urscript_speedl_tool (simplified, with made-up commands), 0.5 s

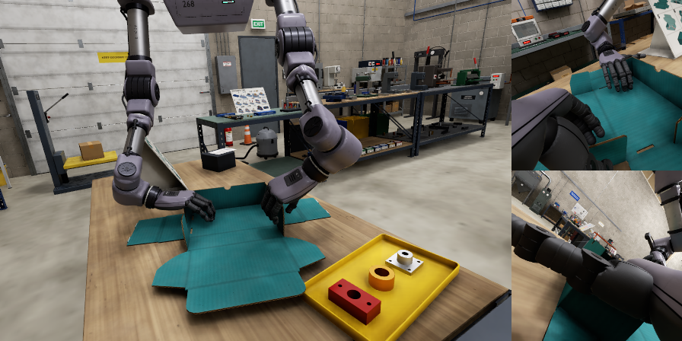R -189 381 754, 48 88 2, 88 -48 5, 59, tips 123 11 37, 24 85 126, 5 86 126, -14 86 121, -36 86 109. L 41 313 656, -13 93 35, 98 7 18, 27, tips 15 -25 124, 22 -68 125, 5 -66 125, -12 -64 122, -33 -70 109. Base. Camera 378, -2 30 95, 100 7 0

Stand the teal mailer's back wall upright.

right: speedl(in_tool([0.000, 0.000, 0.000, 0.00, 0.00, 0.00]), a=5)
right: rq_move(107)
right: set_thumb([0.000, 0.000, 0.000])
right: set_index([0.000, 0.000, 0.000])
right: set_middle([0.000, -0.002, -0.006])
right: set_ring([0.000, 0.000, 0.000])
right: set_little([0.000, 0.000, 0.000])
left: speedl(in_tool([-0.001, 0.000, -0.001, 0.00, 0.00, 0.00]), a=5)
left: rq_move(222)
left: set_thumb([0.000, -0.011, 0.000])
left: set_index([-0.001, 0.012, 0.000])
left: set_middle([0.000, 0.015, 0.000])
left: set_ring([0.002, 0.019, -0.001])
left: set_little([0.003, 0.014, 0.000])
set_base([0.000, 0.000, 0.000])
